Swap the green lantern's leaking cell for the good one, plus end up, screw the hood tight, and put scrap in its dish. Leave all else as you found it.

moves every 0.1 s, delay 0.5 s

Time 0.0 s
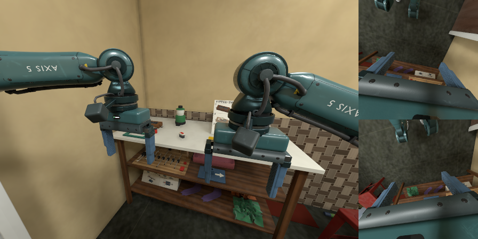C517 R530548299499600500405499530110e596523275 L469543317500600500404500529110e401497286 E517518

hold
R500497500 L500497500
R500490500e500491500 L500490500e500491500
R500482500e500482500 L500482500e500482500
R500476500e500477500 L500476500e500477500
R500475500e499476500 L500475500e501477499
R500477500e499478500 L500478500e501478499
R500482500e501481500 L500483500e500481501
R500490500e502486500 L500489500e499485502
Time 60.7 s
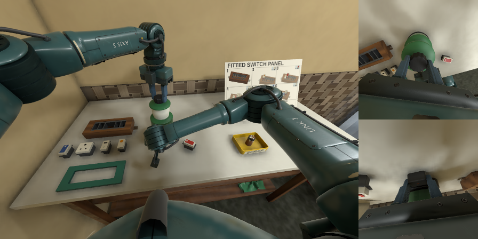C541 R482604342495577564400500492040e556542319 L480562358500600501578500438041e434513299 E491541

L500502501500555500500
L500502501500555500500
L500501501500555500500
L500501501500555500500
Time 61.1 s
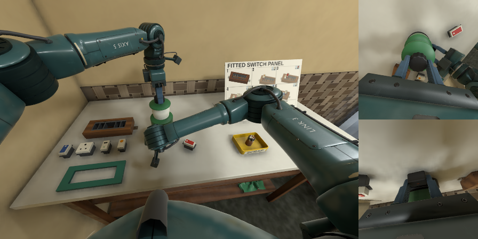C541 R482604342495577564400500492040e556542319 L480563359501600500508500400041e434514300 E491541

L500501501500555501500
L500501501500555501500
L500501500500556500500
L500501500500551500500
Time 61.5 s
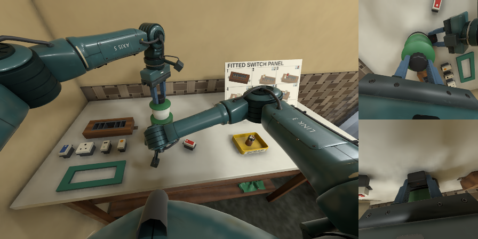C541 R482604342495577564400500492040e556542319 L481563358501600500426500432041e434515300 E491541

L501501500500533501500
L501501501500513501500
hold
hold
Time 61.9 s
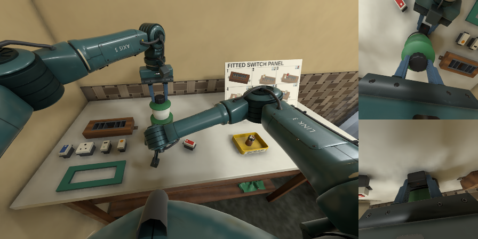C541 R482603342495577564400500492040e556542319 L480563358500600499400500497041e433517301 E491541

L500500500500500500500
hold
hold
hold
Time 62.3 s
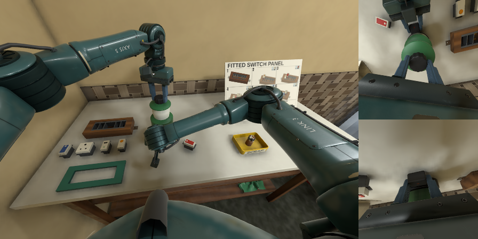C541 R482604342495577564400500492040e556542319 L480563358500600499406500535041e434518301 E491541

hold
hold
hold
hold
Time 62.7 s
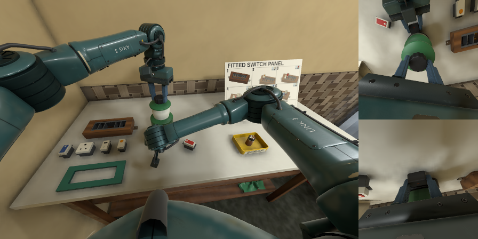C541 R482604342495577564400500492040e556542319 L480563358500600499406501535041e433518301 E491541

L500500500500500500514
L500500500500500500513
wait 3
L500501500500486501500
L501501500500465501500
L501501500500451500500
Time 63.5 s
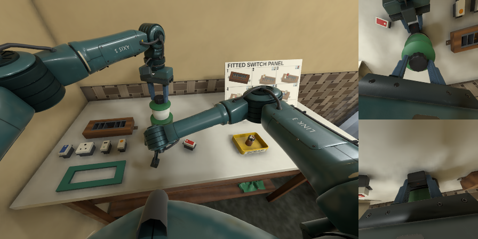C541 R482604342495577564400500492040e556542319 L480563358500600499406501535054e433518301 E491541

L500500500500447500500
L500500500500446500500
L500500500501446500500
L500500500501446500500
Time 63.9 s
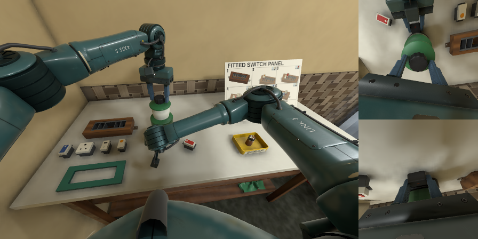C541 R482604342495577564400500492040e556542319 L481563358500600499401500512054e434517301 E491541

L500500500500447500500
L500500500500446500500
L500500500500446500500
L500500500500446500500
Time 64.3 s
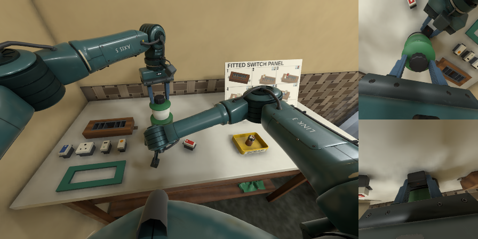C541 R482604342495577564400500492040e556542319 L481563358500600500429500430054e434517300 E491541

L500500500500446500500
L500500500500446500500e500493498
L500500500500447500500
L500500500500447500500
